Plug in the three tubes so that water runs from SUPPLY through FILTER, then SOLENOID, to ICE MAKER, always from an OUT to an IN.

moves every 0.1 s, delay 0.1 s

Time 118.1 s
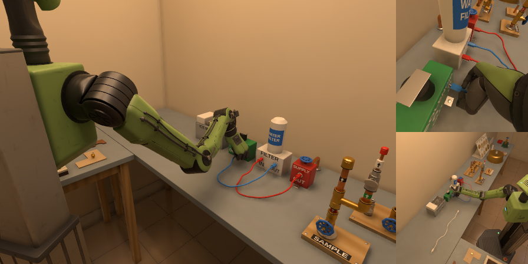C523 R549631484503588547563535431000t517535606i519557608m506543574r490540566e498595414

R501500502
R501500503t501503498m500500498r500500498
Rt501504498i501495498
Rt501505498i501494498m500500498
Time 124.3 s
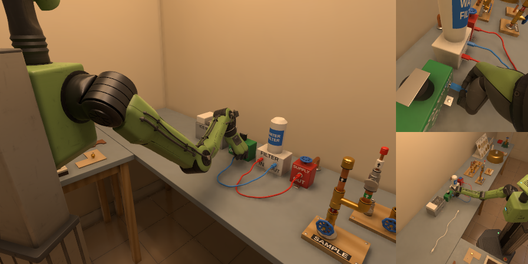C523 R548631484503588547563535430000t518539605i519555607m507544568r490540560e498595415

Rt504522484i506476483m500500497
Rt504525481i506474479m500500497r500501497
Rt505529476i507471474m500500497
R503500505t506530474i508470472m500501498r500501498
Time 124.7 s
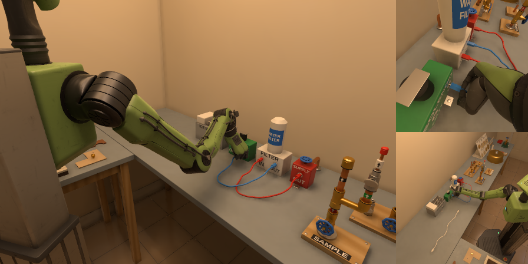C523 R548631485503588547563535430000t518539605i519555607m507544564r490541557e498595415

R505500507500499501500i508470473
R507500508t506529475m500501499r499502500
R509499510501500500500
R510499510
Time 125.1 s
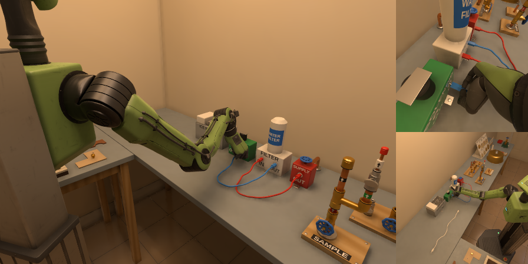C523 R548631485502588547563535430000t517541605i519557607m507545563r490543556e498594416

R511500510
R512500510
hold
hold
R507500509
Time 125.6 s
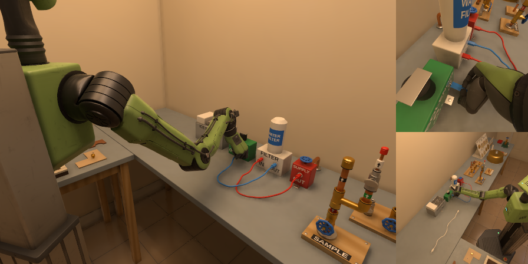C523 R548631485502588547562536430000t517541604i519557607m507545562r489544556e498594416

R504500507
R506500509501499500500
R509500511
R509500513
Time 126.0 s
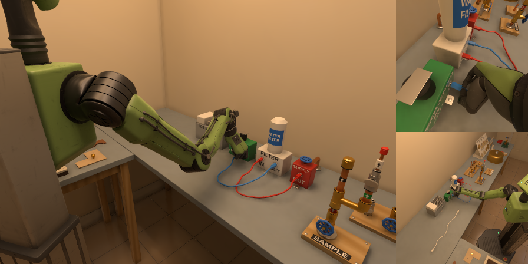C523 R548631485503588548562536430000t517542604i518558607m507545562r489544556e498594416

hold
R511501512
R512501510
R503504503499500500500
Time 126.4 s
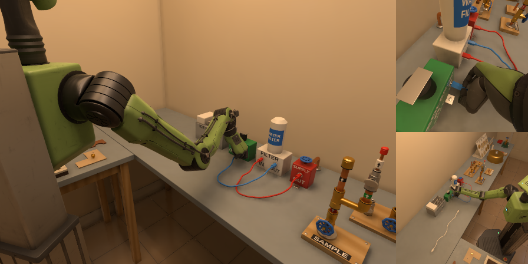C523 R548631486502588548562536430000t517543604i518559606m507545562r489544556e498594417

hold
hold
Rt506525478
hold
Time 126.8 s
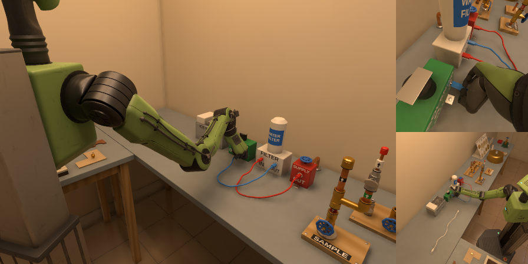C523 R548631486503588547561536430000t517543604i518559606m507545562r489544556e498594416

Ri508468477
R504503503500499500500t504520484i506472482m500499502r501499501
R506502502500498499500t502506496i502487494m500498507r501498505
R506502501t501491503i500503501m500499507r500499507
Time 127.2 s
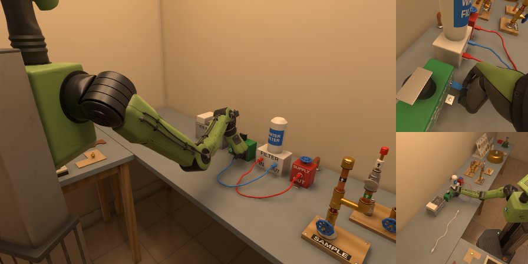C523 R548631485502588547562535430000t517541604i519557606m507544565r490542558e498594416

R504502501t500487504i499508501m500498508r500497507
Rt501487504i499510501m499500505r500499505
R502502501500499500500t500490501i499508501m499500504r500499503
Rt500498499i500502500
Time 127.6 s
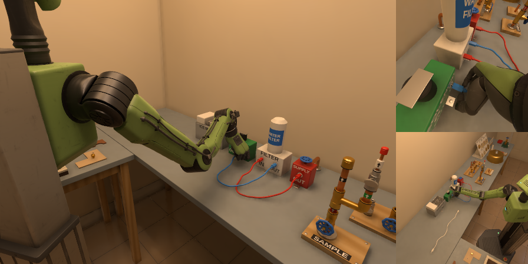C523 R549632486503588547563535431011t518528608i518566607m506543573r490540565e498595415

Rt500502498i500499500r500500501
Rt500503499i500498500
R500501500
Ri500499500
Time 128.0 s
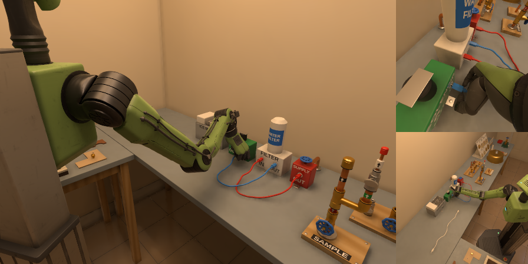C523 R549632485503588547563535431011t518529606i518566608m506543574r490540566e498595415

hold
hold
R499500499
hold
hold
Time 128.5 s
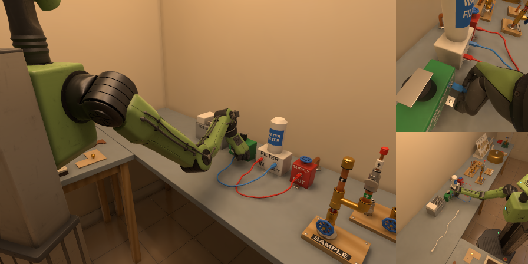C523 R549632485503588547563535431010t518529606i518565608m506543574r490540566e498595415

hold
R499498499500501500500
R498497498
R498497498
hold
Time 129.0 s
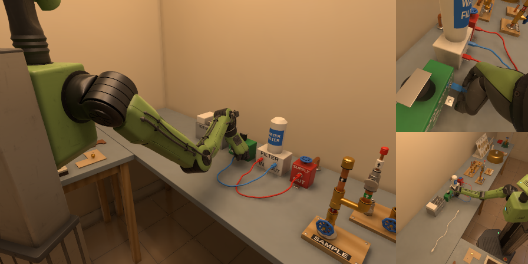C523 R549631485503588547563535431010t518529606i518565608m506543574r490540566e498595415

hold
R500500500
Rt500503500i500496500
Rt500504500i500495500
hold
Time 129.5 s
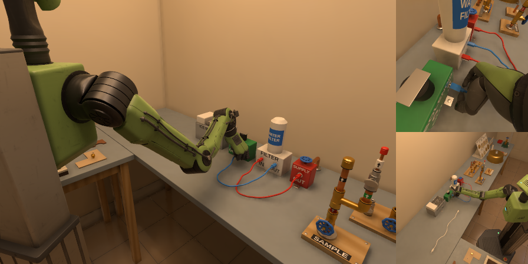C523 R548631485503588547563535431008t518530606i518564608m506543574r490540566e498595414

Rt500503500i501495500
Ri501495500
Rt500502500i501495500
Rt500502500i500495500
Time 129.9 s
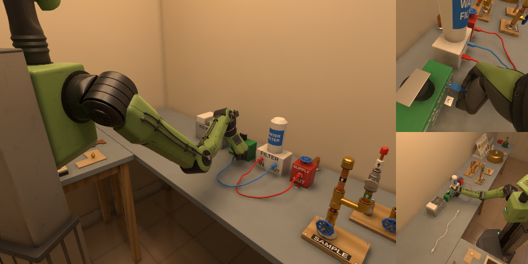C523 R548631485503588547563535431001t518534606i519558608m506543574r490540566e498595414

Rt500503500i499500500
Rt500499500i500499499
Rt501511493i503487492m500501499r500500499
Rt503520486i505478484m500500497r500500497
Rt502518488i504481487
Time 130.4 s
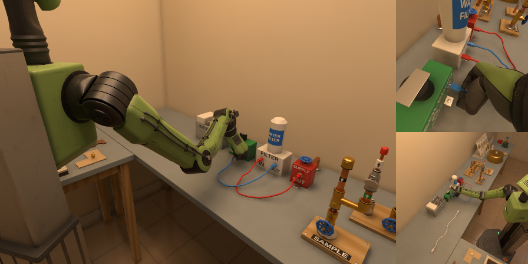C523 R548631484503588547563535430000t518537605i519555607m506543573r490540566e498595414

Rt502514492i503485491m500500497r500500497
R501499501m500500497r500500497
R502499503t502516491i503483490m500500497
Rt502520487i504480486m500500497r500500497
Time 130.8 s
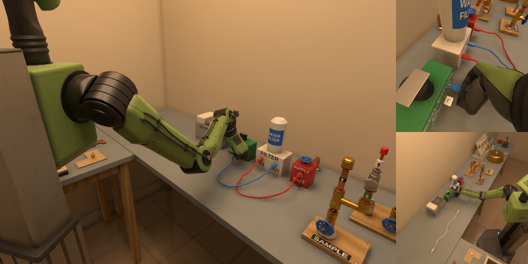C523 R548631484503588547563535430000t518537605i519554607m506543569r490540561e498595415

Rt503523484i505478483m500500497r500501497
Rt504526481i506475479m500500497
Rt505528478i507473476m500500497r500501497
R503500503t506530475i508471473m500501498r500501498
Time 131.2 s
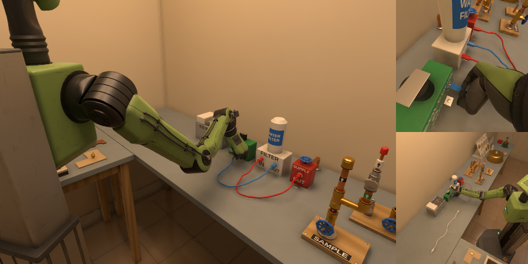C523 R548631485503588547563535430000t518538605i519555608m506543565r490542558e498595415

R505499504t506530474m500501498r500501498
R507499505m500501499r500501499
R509499507m500501499
R510498509501500500500
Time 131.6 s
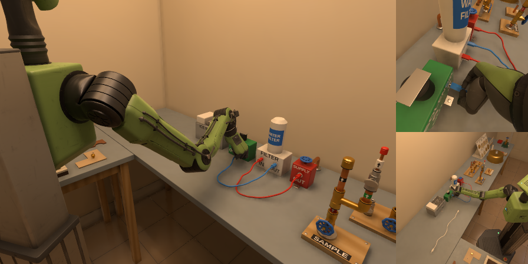C523 R548631485503588547562535430000t517540605i519556607m506545563r490543556e498594416

R511498510
R512499510
hold
hold
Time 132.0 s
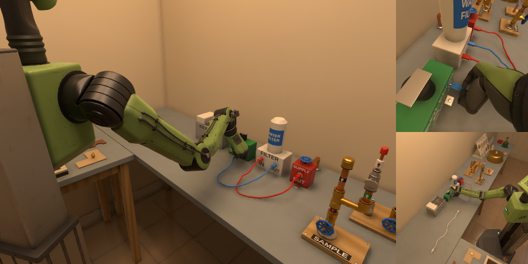C523 R548631485503588547562535430000t517541605i519557607m506545563r490543556e498594416

R508500508
R505501507
R506500509501499500500
R509500511
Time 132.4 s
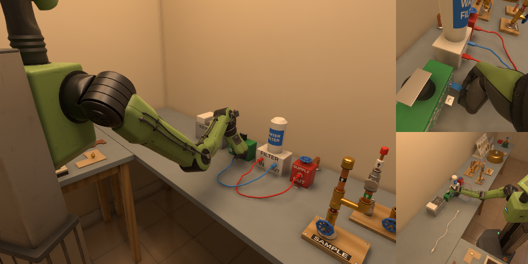C523 R548631485503588547562536430000t517541605i519557607m506545563r490543556e498594416

R510500512501499501500
R510501513
R511501512
R512501510t506526477
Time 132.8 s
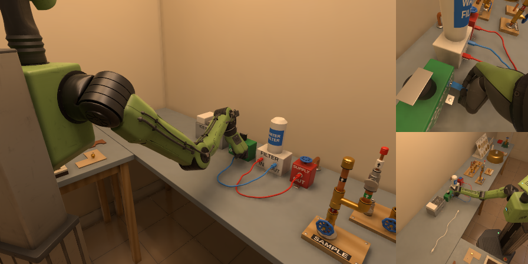C523 R548631486502588547562536430000t517542604i518559606m506545563r490543556e498594417

R512500510
R512498510
R511499511
R510500512502499500500
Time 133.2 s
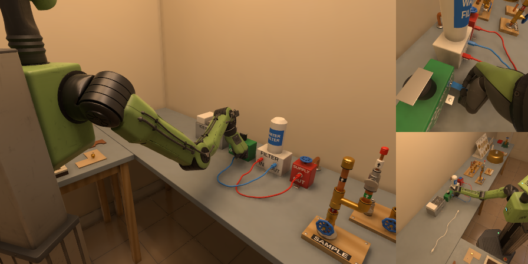C523 R548631486502588547562536430000t517542604i518559606m506545563r490543556e498594417

R503504503500500500500
hold
hold
R503503503499499501500
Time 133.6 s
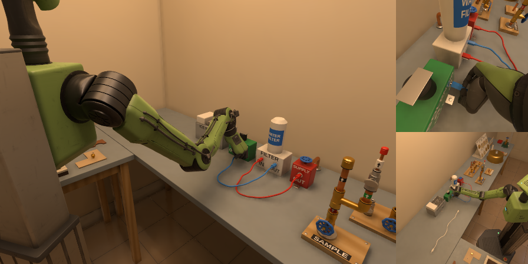C523 R548631486503588547561536430000t517543604i518559606m506545563r490543556e498594416

hold
Ri508467475
R505503502500499499500t504519485i506473483m500499502r500500502
R507502501500498499500t502503496i502489495m500498507r500499505
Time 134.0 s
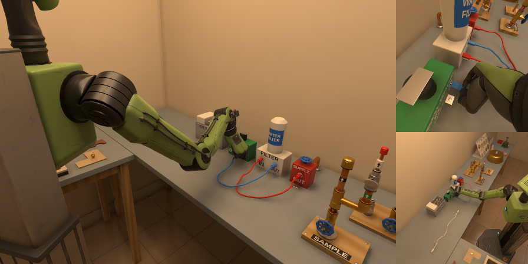C523 R548631486502588547562536430000t517542604i518559606m506545563r490543556e498594417

R506502500t500490503i499504501m500500508r500497509
R504502501t500488502i499509501m500500509
R503502501t500488503i498510502r500499505
R501502500500500500500t501490502i499507501
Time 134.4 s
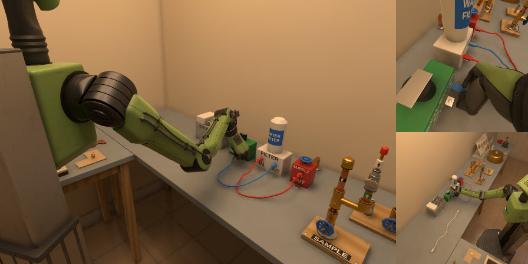C523 R549631485503588547563535431007t517532606i518563607m506544572r490540565e498594416

Rt501498500i500501500
Rt500502500
Rt500503499
Ri500499500
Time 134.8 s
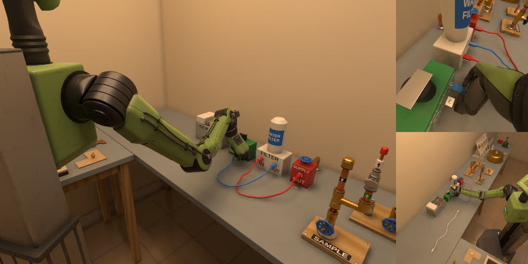C523 R549632485503588547563535431012t518528607i518566608m506544574r490540566e498594415

hold
R498499499
R496498498
R496498498
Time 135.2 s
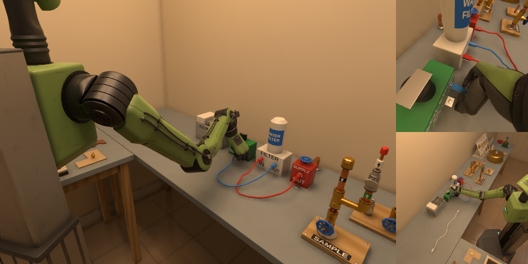C523 R549631485503588547563535431011t518529606i518565608m506544574r490540566e498595415

hold
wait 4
R501500501
hold
hold
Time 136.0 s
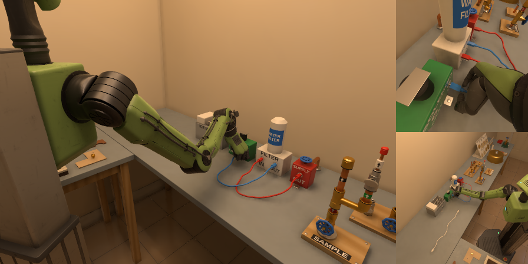C523 R548631485503588547563535431011t518529606i518565608m506544574r490540566e498595415

hold
Rt500504500i501495500
hold
Ri501495500
Rt500502500i500495500
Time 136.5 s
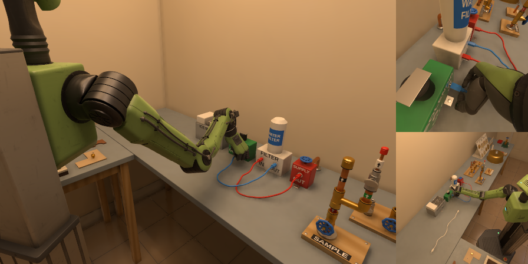C523 R548631485503588547563535431006t518531606i518562608m506544574r490540566e498595415

Rt500502500i500495500
Rt500502500i500495500
Rt500503500i500500499
Rt500503500
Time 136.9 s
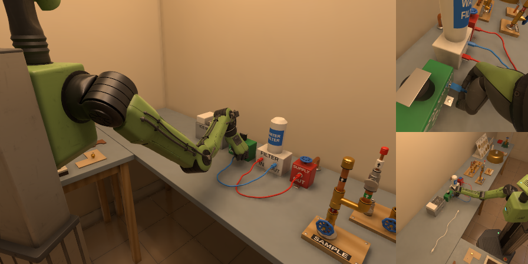C523 R548631485503588547563535430001t518534606i518557608m506544574r490540566e498595415

Rt500503498i501494497
Rt502516490i504482489m500500498r500500498
Rt503522484i505476483m500500497r500500497
R500499501t503520487i505480487m500500497
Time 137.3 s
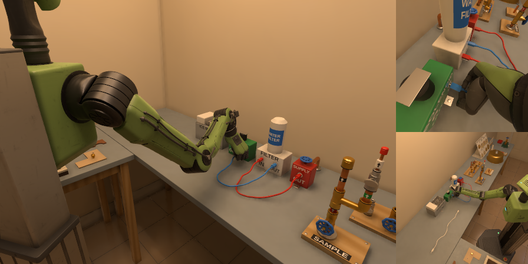C523 R548631485503588547563535430000t518536606i519555607m506544573r490540565e498595415

Rt503523484i505479485m500500497r500500497
R502499502t504526481i506476482m500500497r500500497
R503499503t505529477i507474478m500500497
Rt505531473i507471474m500500497r500501497
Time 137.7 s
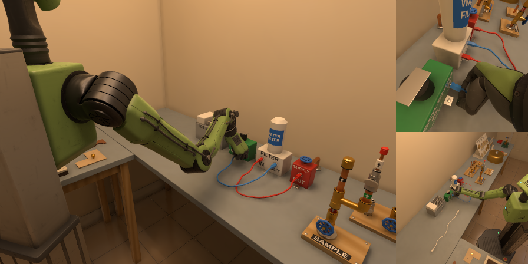C523 R548631485502588547563535430000t518537606i519554607m506544569r490540561e498595415

R503499503501500499500i508471473m500500497
Rt506531472m500500497r500501497
Ri508470473m500500497
R503499502
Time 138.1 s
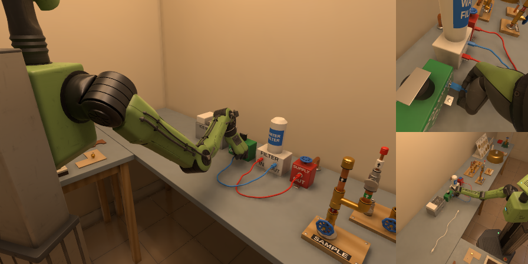C523 R548631485503588547563535431000t518538606i519555607m506544565r490541558e498595415

R501499501m500501498r500501499
R500499500
R499499499
R499499498
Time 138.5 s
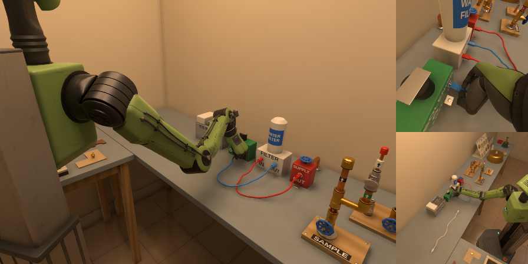C523 R548631485503588547563535431000t518538606i519555607m506545563r490542557e498595414

Rt505528475i507471476m500501499r500501499
Rt504525480i506474480m500501498r500501498
Rt503522484i505476484m500501498r500501498
hold
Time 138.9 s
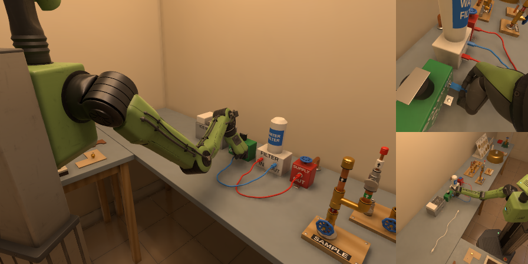C523 R548631484503588547563535431000t518538606i519555607m506546562r490543555e498595414

Rt503520486i505479486m500500501r500500501
R499500500t501510492i502491493m500499505r500498504
Rt500497499i499506499m500499508r500497509
Rt499490500i498513500m500498508r500498506
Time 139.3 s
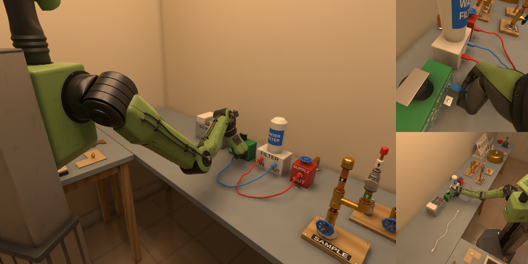C523 R548631484503588547563535431000t518537606i519555607m506545564r490542557e498596414

Rt499488501i498514501m500500506r500499506
Rm500501503r500499504
Rt500497500i500503500m500500504
Ri500499500r500500502
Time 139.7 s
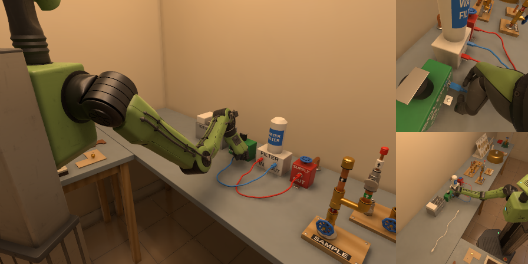C523 R548631484503588547563535431017t517525607i517569608m506545571r490540565e498596414

hold
R499498499
R499496498
R499494496499500499500
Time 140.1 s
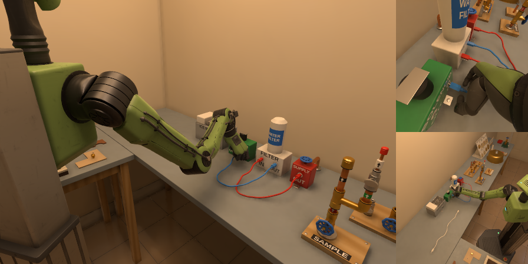C523 R548631484503588547563535431015t517526607i517568608m506544574r490540566e498596414

R498491494
R495486492500500498500
R491481490500500498500
R487479489501500498500
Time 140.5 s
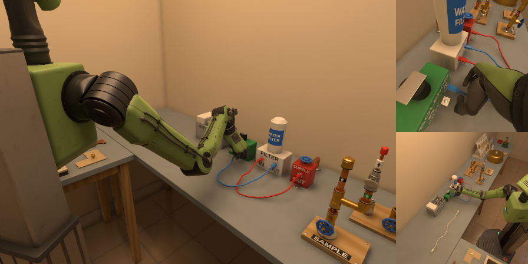C523 R546626481505588547564533431015t517526607i517568608m506544574r490540566e499597411

R485480489501500498500
R486483491501499498500
R489488494501499498500
R494495497
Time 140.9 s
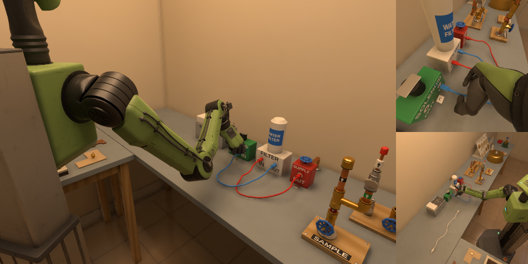C523 R541618477508587548566532431015t517526607i517568608m506544574r490540566e499598407

hold
R500500501
hold
hold
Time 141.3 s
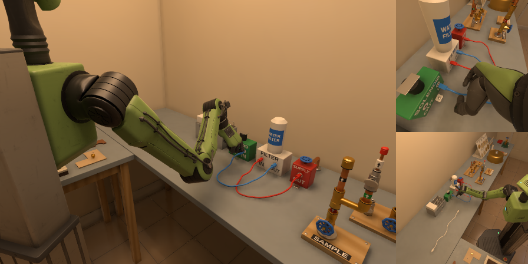C523 R540617477508587548566532432015t517526607i517568608m506544574r490540566e499599407

R509508505498501502500t500502500i500498500
R518517510497501503500t500504499i500496499r500500499
R520524515498501503500t500502500i500499500r500500499
R517526515500500503500r500500501
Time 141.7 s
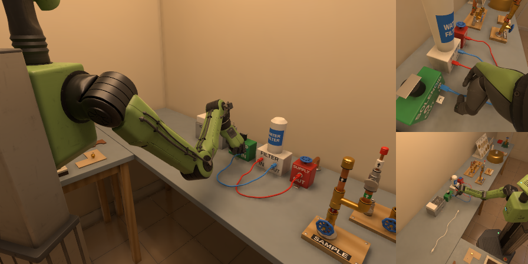C523 R544622479506589546564532430011t517528606i517565608m506544574r490540566e499596411

R510522512501500502500r500500501
R504516509
R501509505501500501500
hold
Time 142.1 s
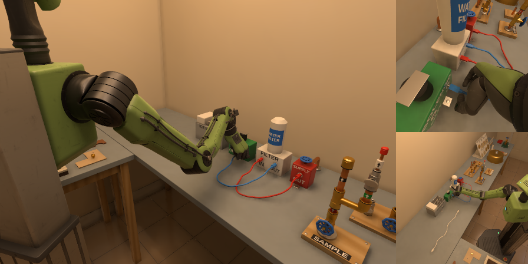C523 R548631484503588547563535430012t517528607i517566608m506544574r490540566e498595415

hold
hold
Rt501505500i501495500
hold
Rt500504500i500495500
